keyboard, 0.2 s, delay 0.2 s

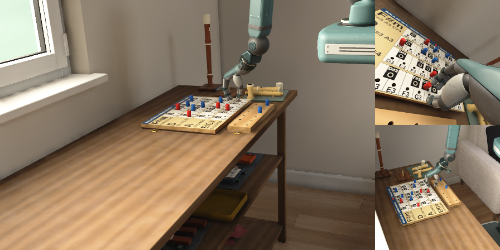R 145 466 1732, 0 100 0, -68 0 73, 24, tips 15 27 124, 24 66 125, 7 66 125. Base. Camera 1318, -2 31 95, 100 7 0

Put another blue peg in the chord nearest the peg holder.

> d30 f3 s16 e2
